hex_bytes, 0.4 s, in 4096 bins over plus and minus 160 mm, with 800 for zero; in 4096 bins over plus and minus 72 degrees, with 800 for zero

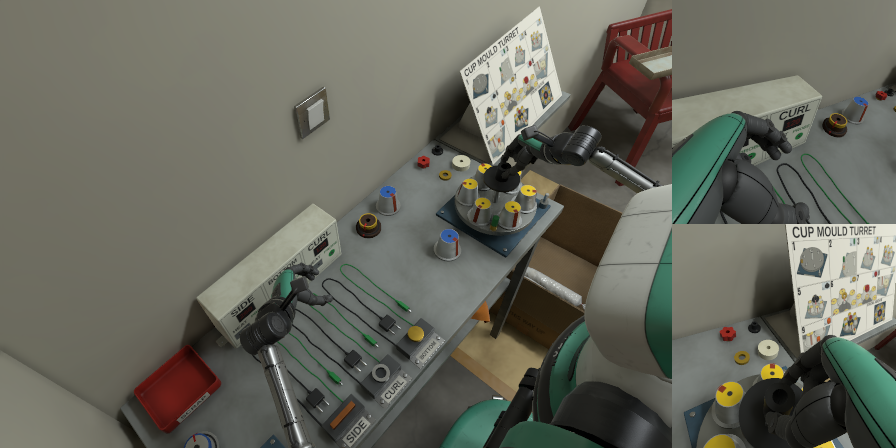R 338 832 810, -45 89 5, 7 -1 100, 13, tips 15 28 124, 15 66 125, 6 45 63, -10 43 56, -22 42 51. L -119 837 503, 61 71 35, 50 0 -87, 54, tips 15 -12 125, 24 -81 126, 7 -81 125, -10 -40 66, -22 -39 59. Base. Camera 1000, -8 78 62, 100 10 0

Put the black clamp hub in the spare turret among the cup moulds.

7BA7F184B7DB7BE7EEFFF8067FE8037F48258118008008008008008008008008008008008008008008006F2800800800800800800800800800800800800800800800800800800
